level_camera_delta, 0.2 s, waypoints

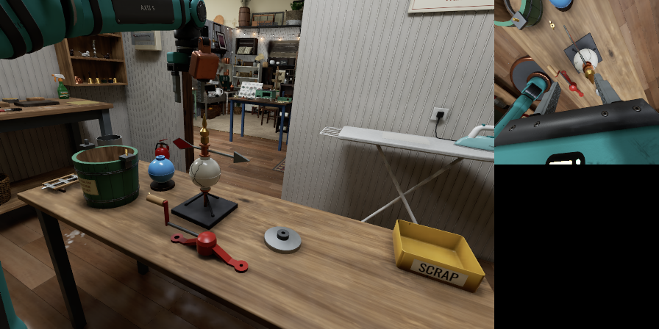R -169 80 737, -1 100 0, 75 1 66, 65. Camera 471, 2 36 93, 100 -5 0

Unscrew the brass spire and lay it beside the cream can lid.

R544497501500520499500
